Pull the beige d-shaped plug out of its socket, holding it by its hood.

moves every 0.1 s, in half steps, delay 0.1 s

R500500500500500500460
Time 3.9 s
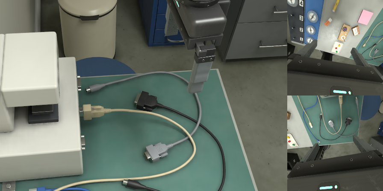C552 R528621362500600500475500597110e578528392 L527616242500600500475500597110e583520211

R490510503500502503460
R471528508499502508460
R447552515497504517460
R428572519496508522460 L500500500
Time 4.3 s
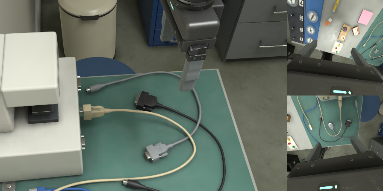C552 R524624362497600499476500597087e577530392 L527616242500600500475500597110e583520211

R417584522495510528465
R415590521495508528500
R422588518495508528500
R432582514496508525500
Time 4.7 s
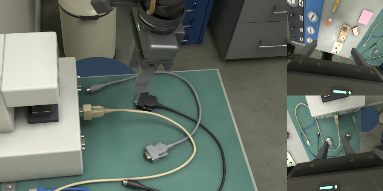C552 R509640367480598497481499598045e571541396 L527616242500600500475500597110e583520211

R447570508496506522500
R462556505496504518500
R478534501496502512500
hold
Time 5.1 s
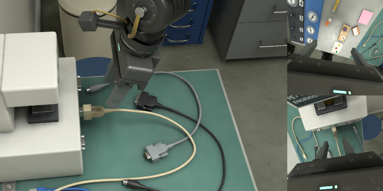C552 R499654368468595495485500599045e566551397 L527616242500600500475500597110e583520211

R499502498
hold
hold
R494512499
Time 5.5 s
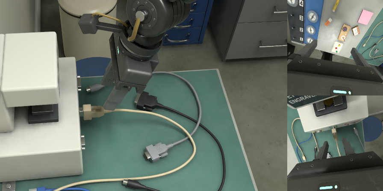C552 R498655368466594495486500599045e566553398 L527616242500600500475500597110e583520211

R490526500
R486540498
R483544497
R483546497
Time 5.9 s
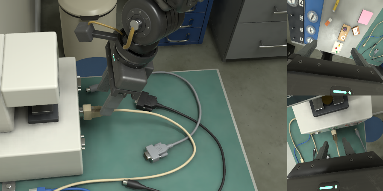C552 R496660368466594495486500599045e563555396 L527616242500600500475500597110e583520211

R484544499
R489534498
R492522499
R497510500
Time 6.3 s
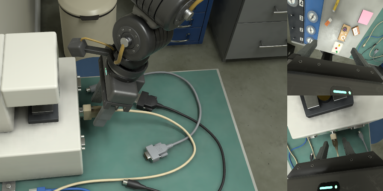C552 R493668368466594495486500599045e558560393 L527616242500600500475500597110e583520211

hold
hold
R500498500500500500460
R500500500500500500460
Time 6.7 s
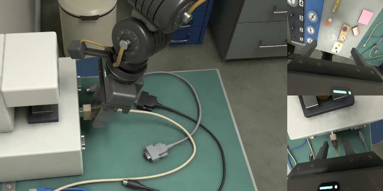C552 R493669368466594495486500599045e557561393 L527616242500600500475500597110e583520211

R500500500500500500460
R500500500500500500468
hold
hold
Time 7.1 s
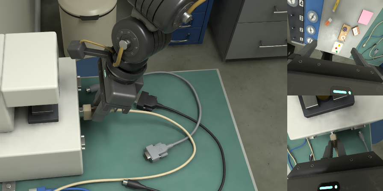C552 R493669368466594495486500599015e557561393 L527616242500600500475500597110e583520211

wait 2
R507498500
R513498501
R521498502
R527498503
R534498503
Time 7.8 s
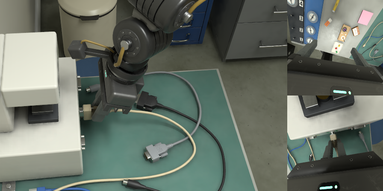C552 R493669368465594495486500599015e558560394 L526616242501600500475500597110e583520211

R538498502
R532498504
R520502503
R508502501
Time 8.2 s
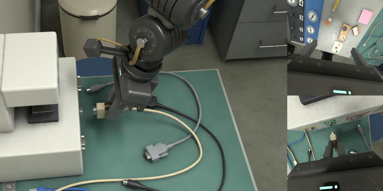C552 R500669369466594495486500599015e561561397 L527615242500600500475500597110e583520211

R502500499
R502498499
hold
hold
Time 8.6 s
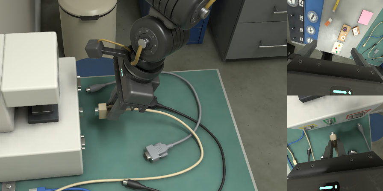C552 R501669369466594495486500599015e562561397 L527616241500600500475500597110e583520211

R500500500
R500502500
R499510506500504500500
R498518511500506500500
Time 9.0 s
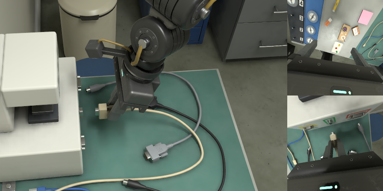C552 R501669369466594495486500599015e562561397 L527616242500600500475500597110e583520211

R499530516500508500500
R499538513500510500500
R500542510501510502500
R499538506501510502500
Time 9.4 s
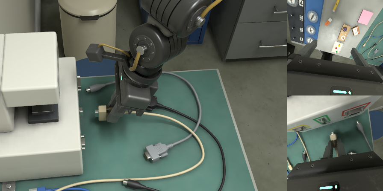C552 R500675371466594497492500600015e560564397 L527616242500600500475500597110e583520211

R501528502
R500516500500504500500
hold
R500502500
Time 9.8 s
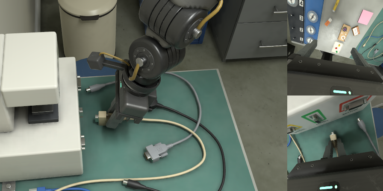C552 R500680372466594499496500600015e558567395 L527616242500600500475500597110e583520211

hold
hold
R500502500500500500530
hold
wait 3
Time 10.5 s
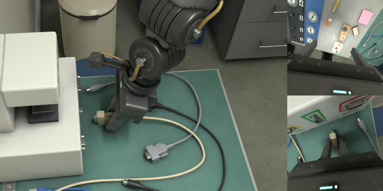C552 R500681372466594499496500600032e558567395 L527616242500600500475500597110e583520211

hold
R503490500
R503476500
R504454499
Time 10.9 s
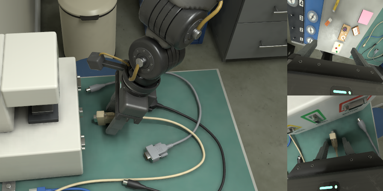C552 R500680372466594499496500600045e558567395 L527616242500600500475500597110e583520211

R507434500
R513418501
R520412503
R520422503
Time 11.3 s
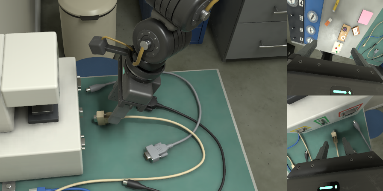C552 R502669372465594499496500600045e564561399 L527616242500600500475500597110e583520211

R517438503
R511462502
R507482500
R503496500
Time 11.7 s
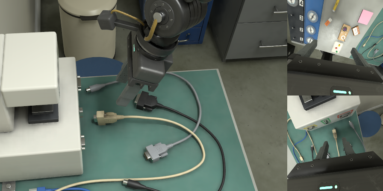C552 R505656373465594499496500600045e571556403 L527616242500600500475500597110e583520211

hold
hold
hold
hold
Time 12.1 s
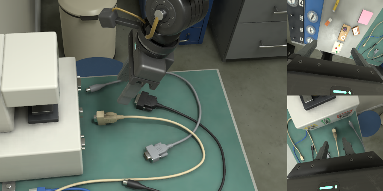C552 R505656373466594499496500600045e571556403 L527616242500600500475500597110e583520211

hold
hold
hold
hold
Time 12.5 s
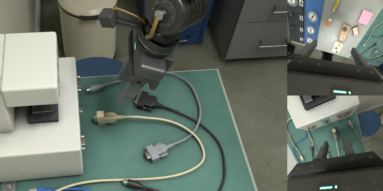C552 R505656373466594499496500600045e571556403 L527616242500600500475500597110e583520211

done
